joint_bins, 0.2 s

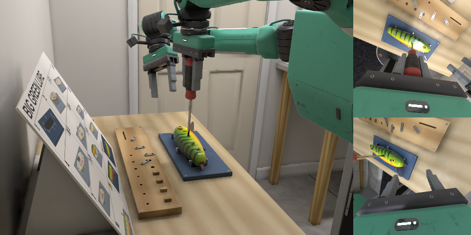R joints 75 64 -64 116 -73 81 -159, 513 -240 111, 0 49 -87, 50 -75 -43, 70. L joints 117 12 -99 100 115 -82 101, 486 -60 177, 0 0 -100, 29 -96 0, 29. Torso joints 570. Base. Camera 747 725 387, -26 -90 -34, -96 27 3

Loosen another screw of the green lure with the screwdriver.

128 128 128 128 128 128 128 161 138 126 118 127 137 136 204 43 127 128 128 128
